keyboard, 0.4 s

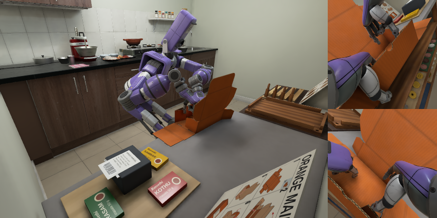R 152 412 811, 2 100 -2, 80 -2 -60, 51, tips 17 1 124, 15 91 125, 6 43 74, -10 40 66. L 210 470 916, 3 99 -17, -17 17 97, 45, tips 15 -8 122, 13 -92 125, 6 -44 69, -10 -41 61. Base. Camera 1238, 0 43 90, 100 0 0

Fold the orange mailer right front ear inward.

R> a21 r52 s44 i2 q5 l2 x1 thumb -2 3 0 L> x3
